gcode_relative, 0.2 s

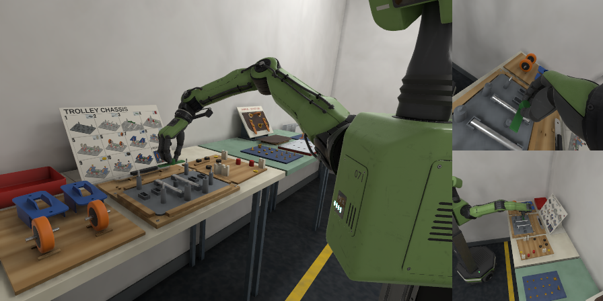R 513 -440 129, 1 6 -100, 57 82 5, 14, tips 16 34 124, 23 64 125, 6 61 125, -11 43 56. Base. Camera 319 360 383, 1 -97 -26, -100 -3 6

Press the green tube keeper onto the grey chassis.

G91 G1 X0.0 Y0.0 Z0.0 A0.0 B0.0 C0.0 S0.0
M100 (base) 0.0 0.0 -0.1
